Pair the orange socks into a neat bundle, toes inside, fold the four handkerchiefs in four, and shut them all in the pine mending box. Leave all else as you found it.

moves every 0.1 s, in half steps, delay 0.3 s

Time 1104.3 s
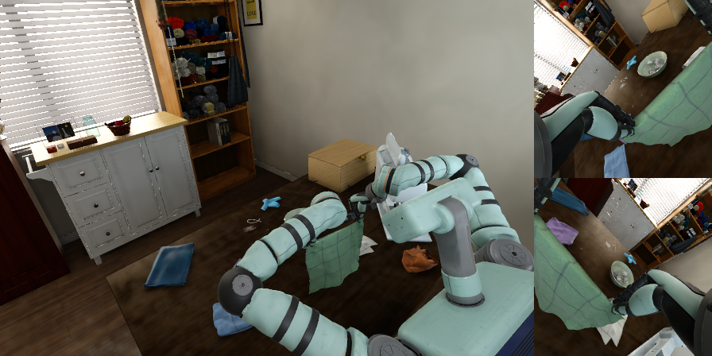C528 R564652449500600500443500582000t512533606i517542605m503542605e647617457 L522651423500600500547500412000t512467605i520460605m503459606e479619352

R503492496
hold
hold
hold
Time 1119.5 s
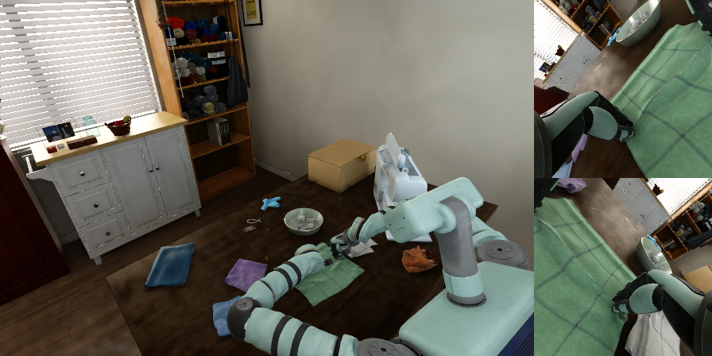C528 R553711468501600499442502581000t512535606i519544606m503543605e639653466 L511711442500600498549498413000t512469606i516458605m503459606e477656363

hold
R502486498 L500486498
R502470498 L500468498
R500456498 L502454498
R501450496 L503448496
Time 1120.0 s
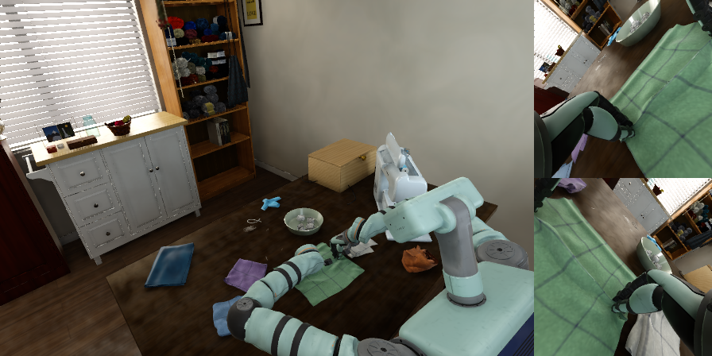C528 R553711468501600499442502581000t513535606i519544606m503543606e639653466 L511711442500600498549498413000t512469606i516458605m503459606e477656363

R503448496 L503446494500498498500
R503446496 L501444496
R503442494498498498500 L503442496
R503438493 L505440493498500500500
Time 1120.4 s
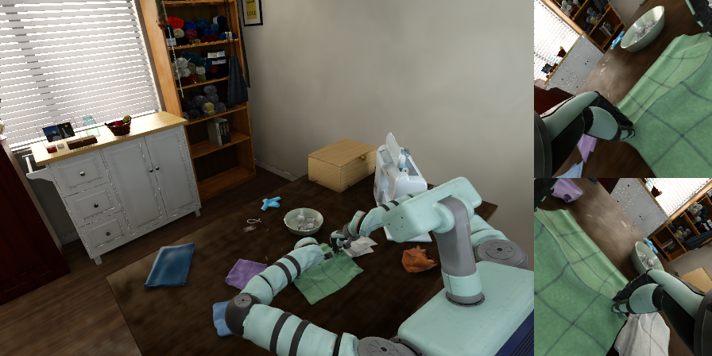C528 R553703468501600499442502581000t513535606i519544606m503543606e640649466 L511703442500600498549499413000t512469606i516458605m503459606e476651362

R506436491 L506438489
R509440487498500498500 L509440487498500500500
R512450482 L511448484
R512458478496500497500 L514458480496500497500
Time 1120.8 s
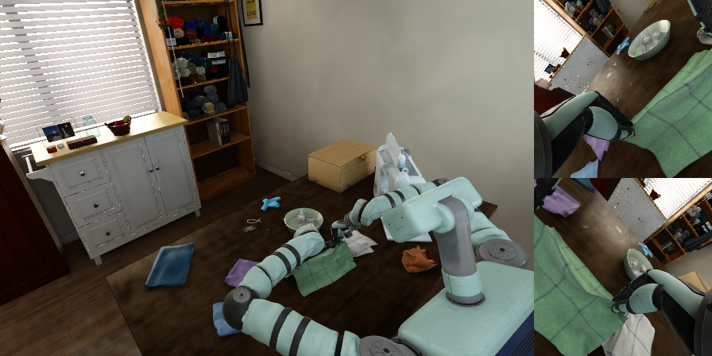C528 R554691467502600498441503581000t513535606i519544606m503543606e641642465 L512690441501600498550498413000t512469606i516458605m503459606e477644362

R517466473 L517466473
R523474468496500497500 L523474466496500497500
R523478464 L523478464
R523482468 L521482465496500499500
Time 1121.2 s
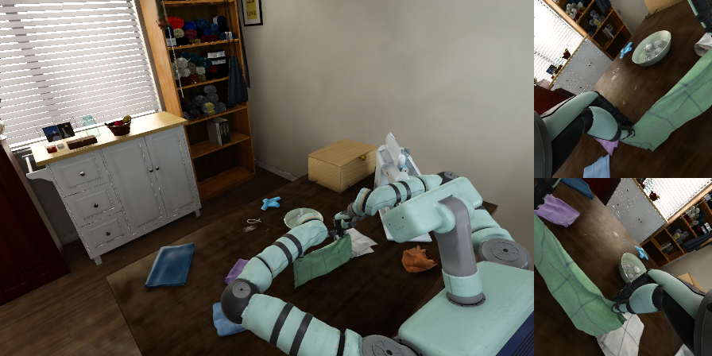C528 R556679463503600496441505581000t513535606i519544606m503543606e642635464 L514679437502600497550496413000t512469606i516458605m503459606e477637360

R514490480498502498500 L514490478
hold
R500498498498500500500
hold
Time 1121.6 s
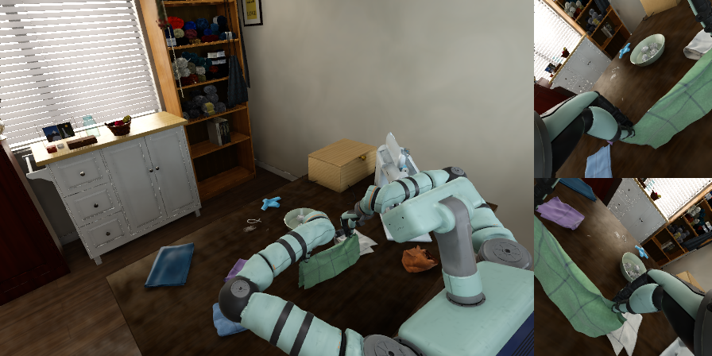C528 R561675456504600495441506581000t513535606i519544606m503543606e645630462 L519675430503600495550494413000t512469606i516458605m503459606e477632357

hold
hold
hold
hold
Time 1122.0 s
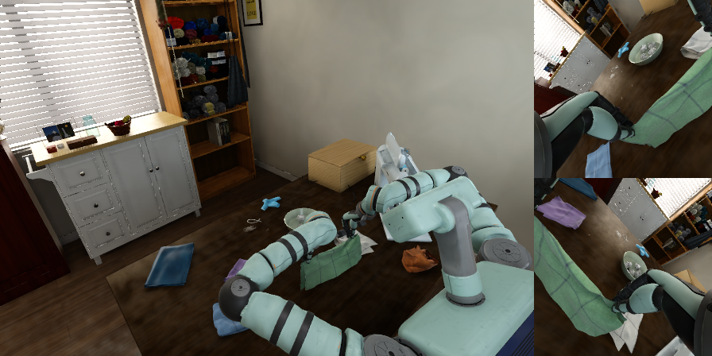C528 R561675456504600494442508581000t513535606i519544606m503543606e645630462 L519674429503600494550493413000t512469606i516458605m503459606e477631357

hold
hold
hold
hold
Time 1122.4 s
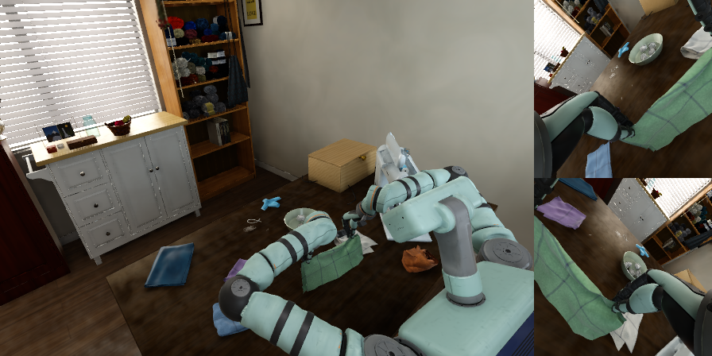C528 R561675456504600494442507581000t513535606i519544606m503543606e645630462 L519674429503600494550493413000t512469606i516458605m503459606e477631357

hold
hold
hold
hold
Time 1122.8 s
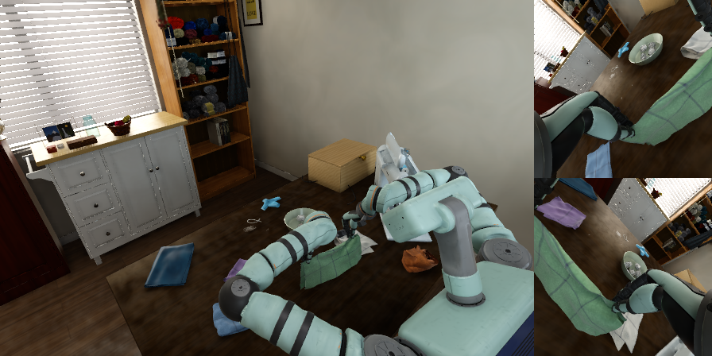C528 R561675456504600494442507581000t513535606i519544606m503543606e645630462 L519674429503600494550493413000t512469606i516458605m503459606e477631357

hold
hold
hold
hold
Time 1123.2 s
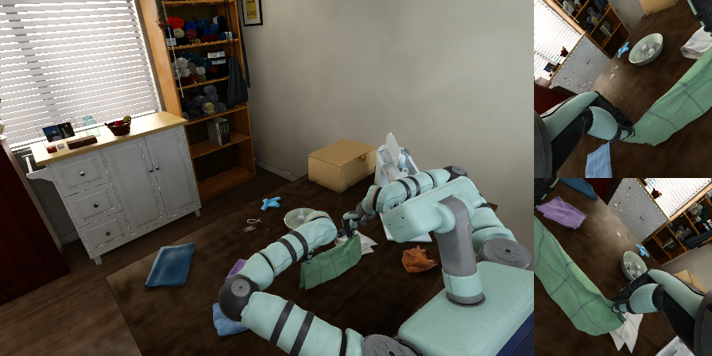C528 R561675456504600494442508581000t513535606i519544606m503543606e645630462 L519674429503600494550493413000t512469606i516458605m503459606e477631357

hold
hold
hold
hold
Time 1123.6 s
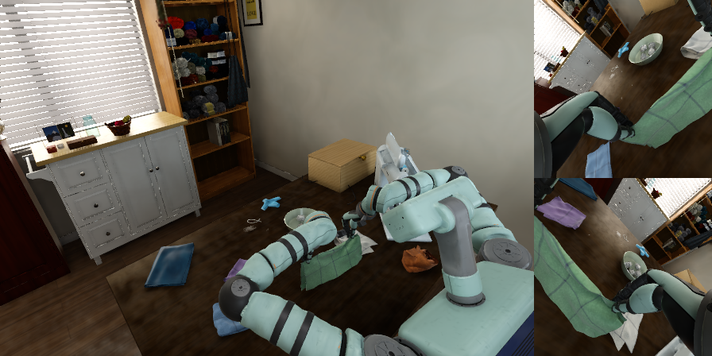C528 R561675456504600494442507581000t513535606i519544606m503543606e645630462 L519674429503600494550493413000t512469606i516458605m503459606e477631357

hold
hold
R511502484 L511504484
R521508467498500498500 L520510469498500498500
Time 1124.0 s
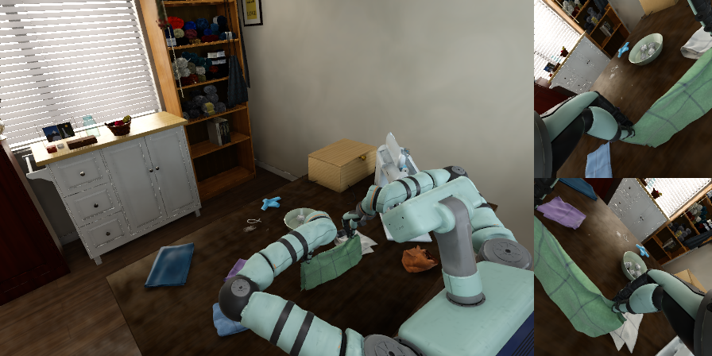C528 R561675456504600494442508581000t513535606i519544606m503543606e645630462 L519674429503600494550493413000t512469606i516458605m503459606e477631357

R521510465 L523512466496500497500
R517512473496500497500 L517514473496500497500
R511518484 L511518486
R503524496 L503524496496502499500
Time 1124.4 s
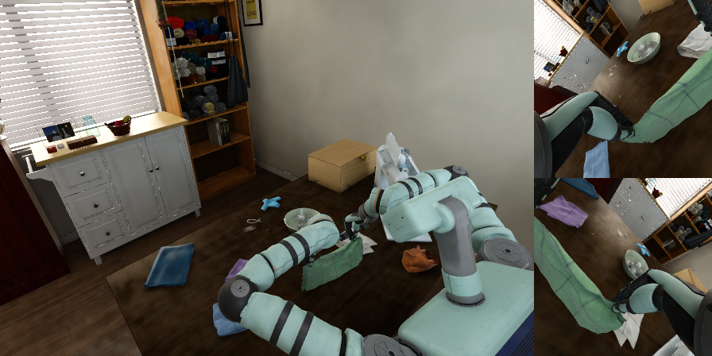C528 R564676452505600493442508581000t513535606i519544606m503543606e646629462 L521676426504600494549492413000t512469606i516458605m503459606e477631356

R492528511498500500500 L494528509
R486530522 L486532522
R483532527 L480532529
R480532531 L480530531
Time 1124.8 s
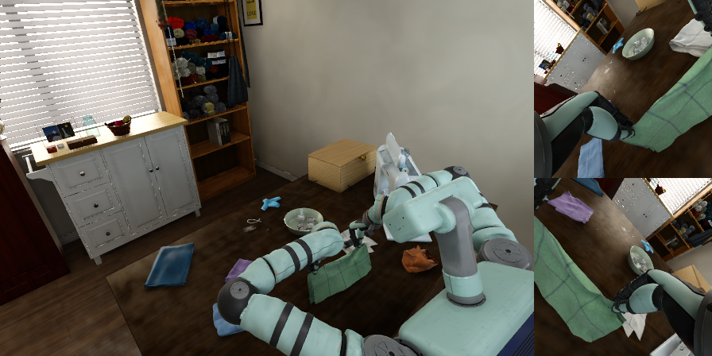C528 R566681449506599492442510581000t513535606i519544606m503543606e646630463 L524681422505599491549490413000t512469606i516458605m503459606e476632356

R477528532500500500500 L480528531
R477526532 L477526532500498498500
R477524532500500500500 L477526534
R479524535 L477526534500500500500
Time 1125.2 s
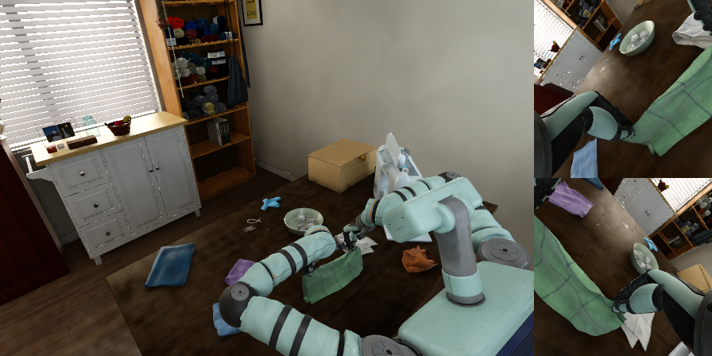C528 R562688455507599491442511581000t513535606i519544606m503543606e644637464 L520688429505599490549489413000t512469606i516458605m503459606e476639359

R477524534500500500500 L477524534
R477524536500500500500 L477524534500500500500
R477522534500500500500 L479522535
R477522532500500500500 L479522535500500500500
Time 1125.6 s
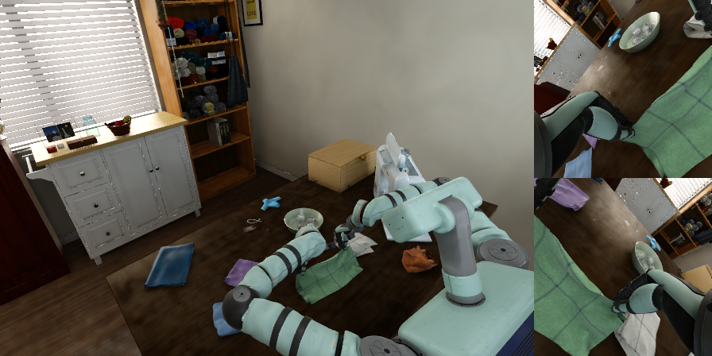C528 R557695463507599490442512581000t513535606i519544606m503543606e640642465 L514695437507599489549487414000t512469606i516458605m503459606e477645362

R477520532 L479520533
R480520531500500500500 L478518530500500500500
R480516531 L480516529
R480514529500500500500 L482514529
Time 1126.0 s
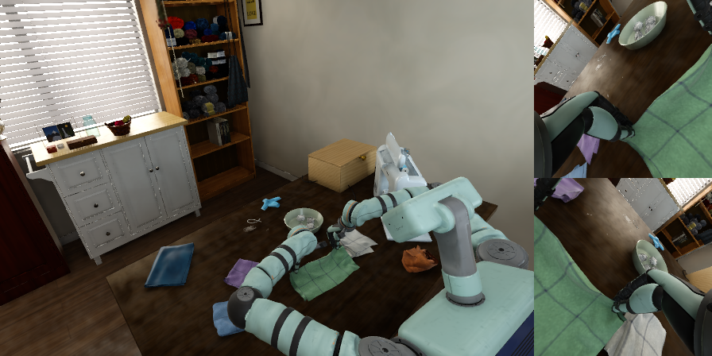C528 R551701471508599489442514580000t513535606i519544606m503543606e636647465 L509701445507599488549486414000t512469606i516458605m503459606e478650366

R483514527 L483514527
R483512525 L483512525
R483508523 L483508523
R488506522 L486506522
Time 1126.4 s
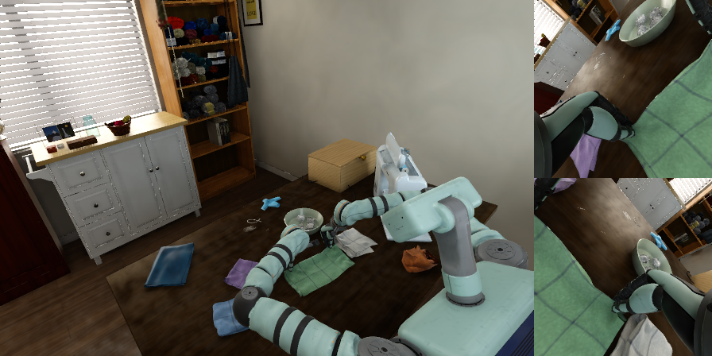C528 R546705479509599488442515580000t513535606i519544606m503543606e631651465 L505705452507599487549485414000t512469606i516458605m503459606e481653369

R494502511 L491502513
R498498502
hold
hold
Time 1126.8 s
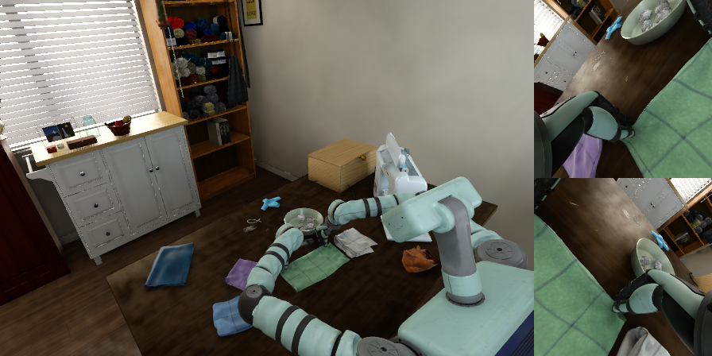C528 R543708484509599488442515580000t513535606i519544606m503543606e627654464 L501708458507599487549486414000t512469606i516458605m503459606e483656373

R500496500 L500496500
R499496504t501509497i498495498m500499499 L500496502t502489496i501505498m500500498
R497496504t500497499i499504500m500507500 L497496504t501500498i502494500m500492499
R497496504t500489499i499511500m500512500 L497496506t501507499i501489501m500485501
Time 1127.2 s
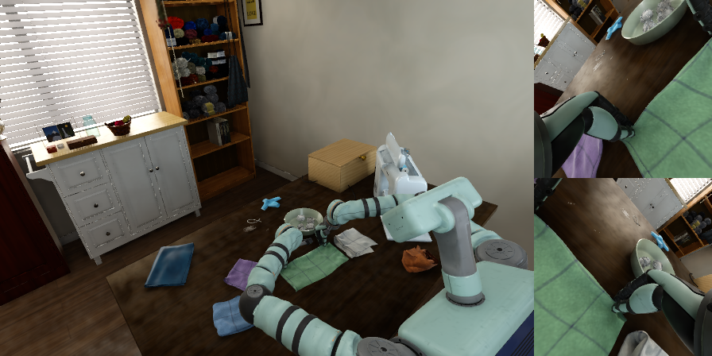C528 R542708485509599488442514580000t513535606i519544606m503543606e627654464 L500708459507599488549486414000t512469606i516458605m503459606e483656373

R497496506t501488499i500511499m500512500 L497496506t501509499i500486499m500487500
R497496506 L497496504
R497496504i500503500m500503500 L497496504t500504500i500495499
R498496502 L497496504i500499500
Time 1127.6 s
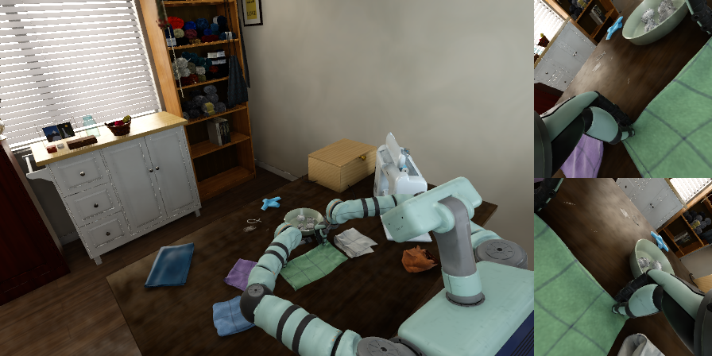C528 R542708486509599488442515580003t512533605i518548606m503548605e626654464 L500708460507599488549486414003t513469604i518454606m503452605e484657374

hold
hold
hold
R502472498502500502500t500495500i500505500m500505500 L501472496502500500500t500506500i500494500m500494500
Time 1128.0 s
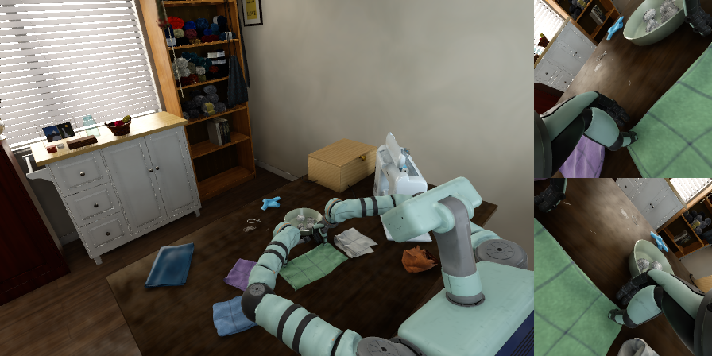C528 R541708488509599488442515580020t513523604i518556606m503556605e625655464 L499708461507599488549486414020t513477604i517444605m503444605e485657375

R502452498504500503500t500491500i500509500m500509500 L501452496504500501500t500509500i500491500m500491500
R501454496506496503500 L503454496504504503500
R501468496504492503500 L502468498504506503500m500496500
R503480496502488502500 L502480498504512501500
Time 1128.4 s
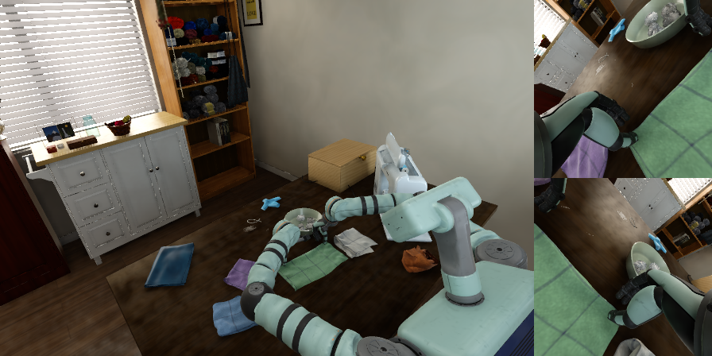C528 R541705488508599489442513580025t513521605i518558606m503558605e626654464 L499705462507599489549487414026t513480604i517442605m503441605e484656374

R503486494500484502500 L502486498502516500500
R503488493500480502500 L502488498502518500500
R506488489502478502500 L504488499502520500500
R507488485502478502500 L506488499502522500500
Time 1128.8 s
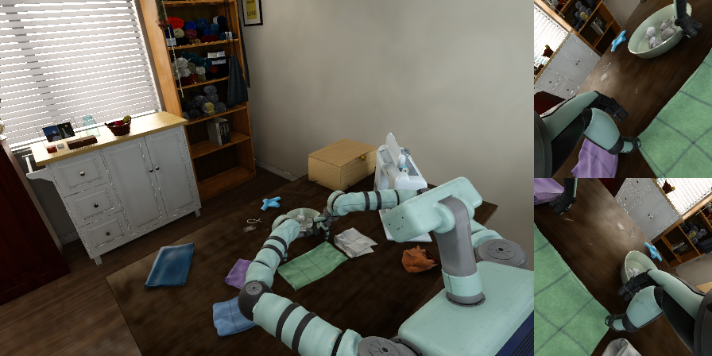C528 R541699487507599492436510576038t513514604i518564606m503565605e628651464 L499699461505599491543490410038t513486604i517436605m503435605e483653373

R507490485500478500500 L506488499502522500500
R507490483500478500500 L506490499502522498500
R510490480502476502500 L507492497500522500500
R510492478500476502500 L509492498502522500500
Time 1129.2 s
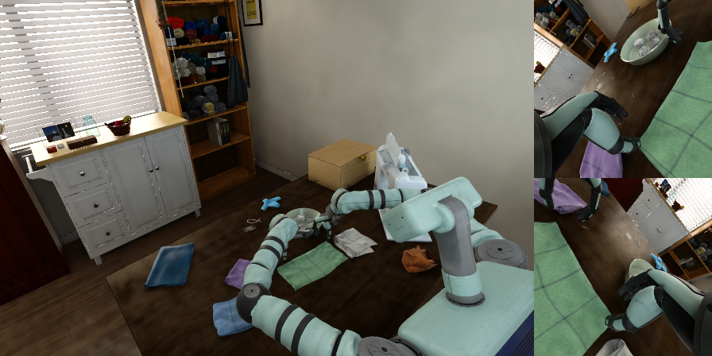C528 R542697485506600494424509565038t513514604i518564606m503565605e631651465 L500697462503600492528491404038t513486604i517436605m503435605e482653372

R510492478500476502500 L512490500502524500500
R509492475500474502500 L510492500502524500500
R509494475500474500500 L512494500502524498500
R509494475502474500500 L512496500502524500500
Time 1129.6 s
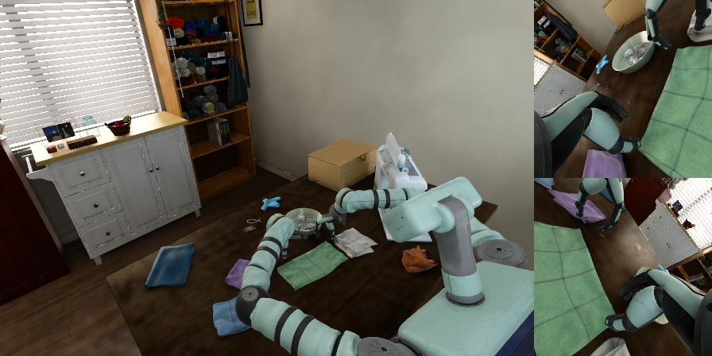C528 R544696481506600496414508550038t513514604i518564606m503565605e635652465 L501696462502600493511492401038t513486604i517436605m503435605e482655371

R509494475502474502500 L512496500502524500500
R508496477500474502500e508504502 L512494500502526500500
R506496479500474502500 L512496500502526500500
R504496478500474502500 L512496500502526498500
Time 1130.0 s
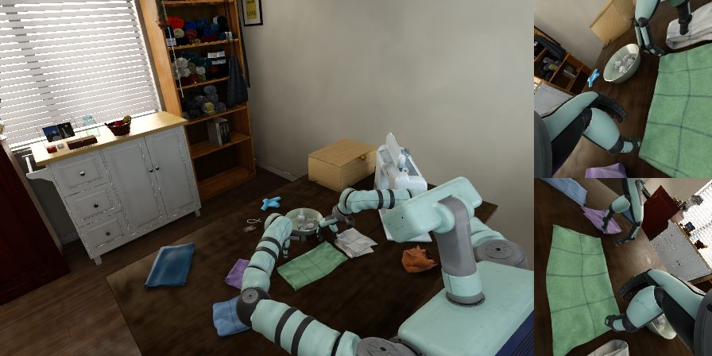C528 R545695476506600498405506531038t513514604i518564606m503565605e638653466 L504695462500600494492494401038t513486604i517436605m503435605e482656371

R502498478500474500500 L514496501502526498500
R501498476500474500500 L516498501502526500500
R499496475498474502500 L518498501502524500500
R496498477498474502500 L520498502502524498500
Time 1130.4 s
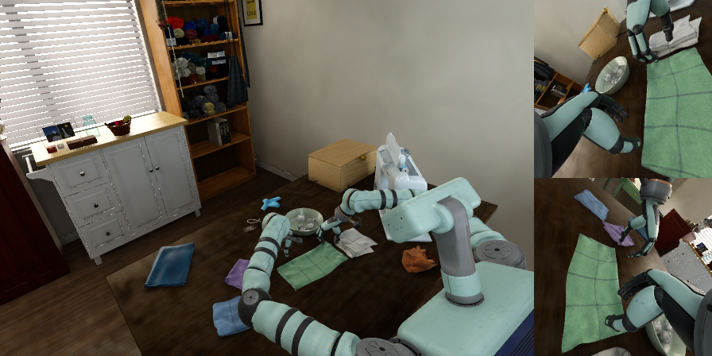C528 R546695471505600500401505511038t513514604i518564606m503565605e641654466 L506695463499600495472495404038t513486604i517436605m503435605e482658372

R494500476500476502500 L520498504500526498500
R493498474500476502500 L520498504500524500500
R491498474500476502500 L522498504502524500500
R490498476500476502500 L522498502502524498500
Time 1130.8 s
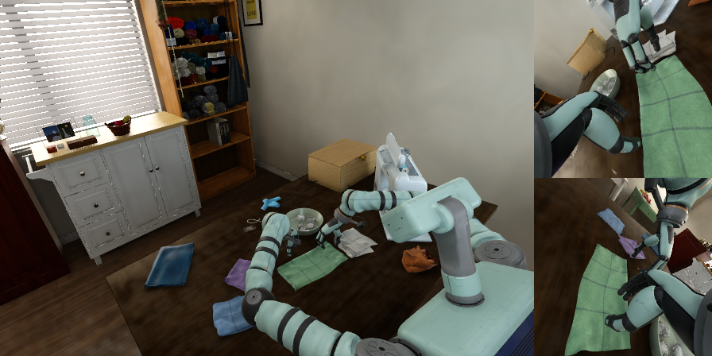C528 R545695467504600500400504491038t513514604i518564606m503565605e640656466 L510695464499600497454497411038t513486604i517436605m503435605e484660374

R488500475500478500500 L524500503502522498500
R488500477500480500500 L522500504502520500500
R488498477500478502500 L522498504502522500500
R490500480500480502500 L520498502500520500500
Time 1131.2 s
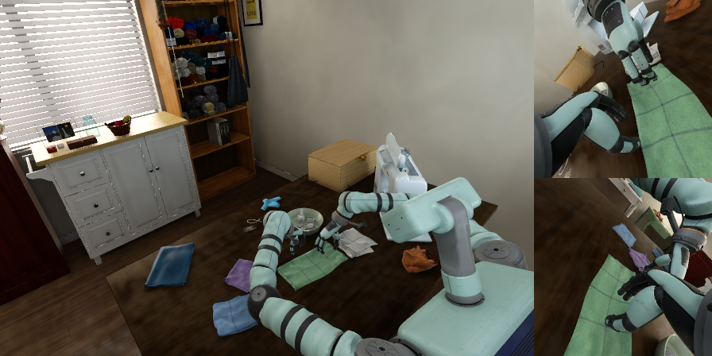C528 R543696461503600500404503473038t513514604i518564606m503565605e637658466 L515696465499600498438498422038t513486604i517436605m503435605e488662378

R488502479500482502500 L520502502500518500500
R486506479500482500500 L520506504500518498500
R483510480500482500500 L520510504500518500500
R483512482500484500500 L522512502502516500500
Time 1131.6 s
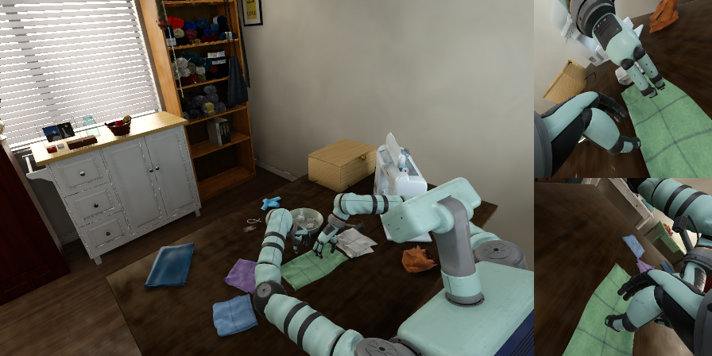C528 R540696457502600500409502458038t513514604i518564606m503565605e632660465 L519696467499600499426498432038t513486604i517436605m503435605e491663381

R487512483500486500500 L520512502502514500500
R492506488500490500500 L512506500500508500500
hold
R501496496
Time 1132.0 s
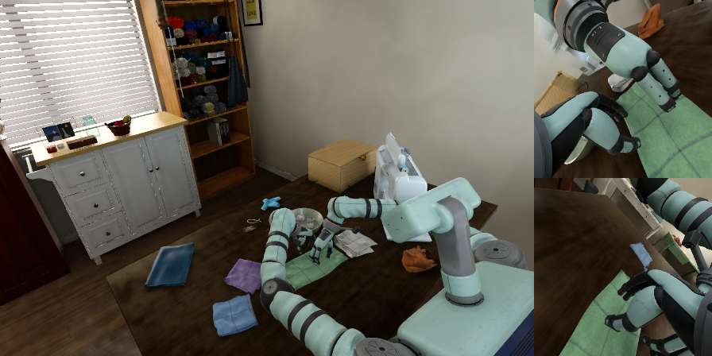C528 R536699453502600501416502447038t513514604i518564606m503565605e627663464 L524699468499600499418499443038t513486604i517436605m503435605e496664385

hold
hold
hold
R500510500 L498508498
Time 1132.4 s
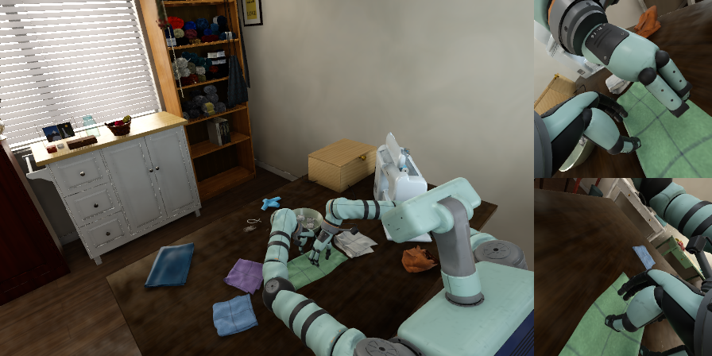C528 R535700452502600500417502444038t513514604i518564606m503565605e625663463 L525700468499600499417499445038t513486604i517436605m503435605e497665386

R500522500 L498522500
R498526500 L498526500
R498526502 L498524500
R500526500 L500526498
R500524498 L500524498
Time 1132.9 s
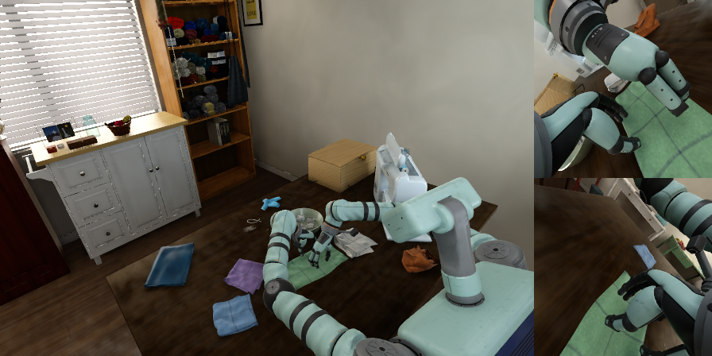C528 R535703453502600500417502444038t513514604i518564606m503565605e625665463 L524703468499600499417499445038t513486604i517436605m503435605e498666386

R500512498 L500512498
hold
hold
R500496498
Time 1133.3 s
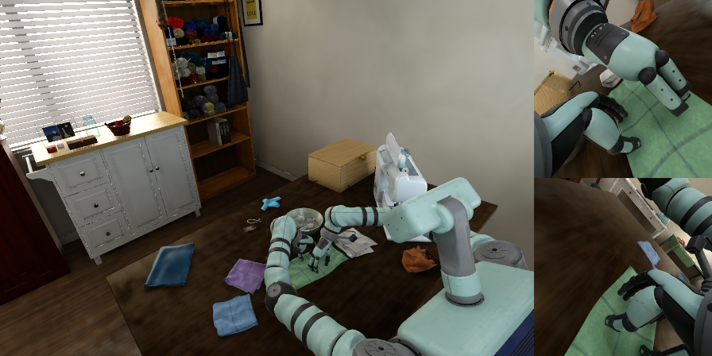C528 R535709453502600500417502444038t513514604i518564606m503565605e624669462 L524709469499600499417499445038t513486604i517436605m503435605e499669386

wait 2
R500498498
R502500498 L501498496
R502502498 L501500496
R500502498 L500500498
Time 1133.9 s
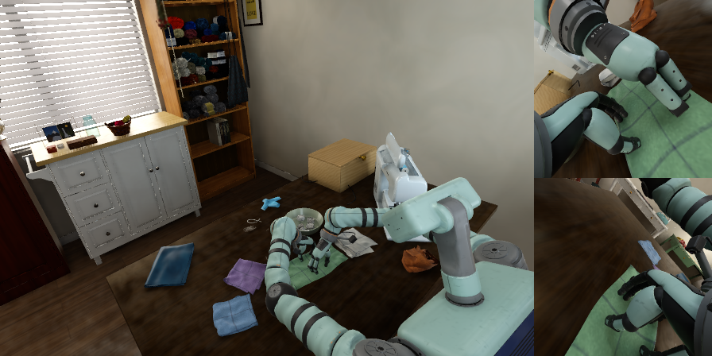C528 R535710453502600500417502444038t513514604i518564606m503565605e624669462 L524710469499600499417499444038t513486604i517436605m503435605e499670386

R500502498
R502504498 L501498496
L501500496
hold
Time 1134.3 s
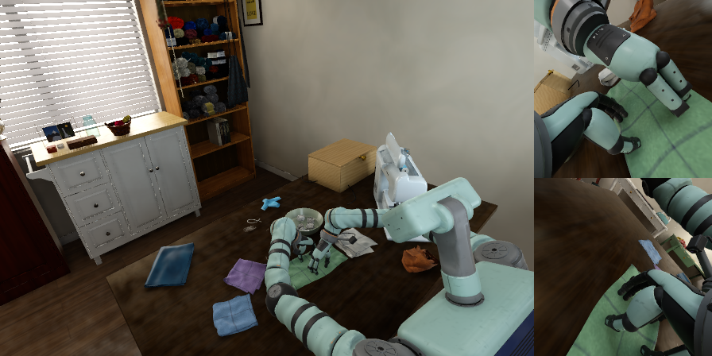C528 R535711453502600500417502444038t513514604i518564606m503565605e624670462 L524710469499600499417499444038t513486604i517436605m503435605e499670386

L500500498
Ri500501500 L502500498
L502500498
hold
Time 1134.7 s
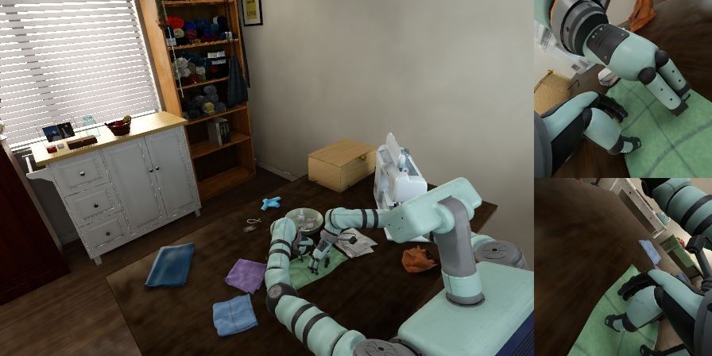C528 R535711453501600500417501444038t513514604i518564605m503565605e625670462 L524711469499600499417499444038t513486604i517436605m503435605e499670386

Rm501500500 Lm500499501
Ri500501500
Li501499501
hold
Rt500503500i500498500m500498500 Lt500497500i500502500m500502500
Rt500505500i500496500m500496500 L501502496t500495500i500505500m500505500
Rt500505500m500496500 Li500505500
Rt500505500i500495500m500496500 Lt500496500i500505500m500505500
Rt500504500i500496500m500496500 Lt500496500i500505500m500505500
